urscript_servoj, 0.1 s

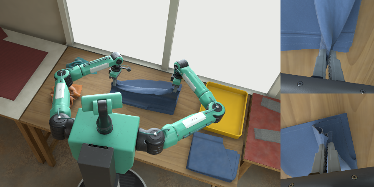R joints 85 54 -84 93 -85 99 -40, 590 -341 155, -18 4 -98, -97 18 18, 4. L joints 77 20 -81 76 88 -102 -44, 622 83 87, -27 5 -96, -95 18 27, 6. Torso joints 608. Base. Camera -662 -251 1780, 59 7 -81, 16 -99 3
servoj([1.4865, 0.9432, -1.4632, 1.6191, -1.4807, 1.7263, -0.7047]) # right
rq_move(246) # right
servoj([1.3465, 0.3456, -1.4137, 1.3263, 1.5407, -1.7824, -0.7710]) # left
rq_move(241) # left
set_torso([0.608])
set_base([0.000, 0.000, 0.0000])

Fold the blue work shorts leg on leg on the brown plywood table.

servoj([1.4624, 0.8951, -1.4752, 1.5158, -1.4914, 1.7207, -0.7647]) # right
rq_move(255) # right
servoj([1.3438, 0.3044, -1.4203, 1.2304, 1.5607, -1.8134, -0.8227]) # left
rq_move(240) # left
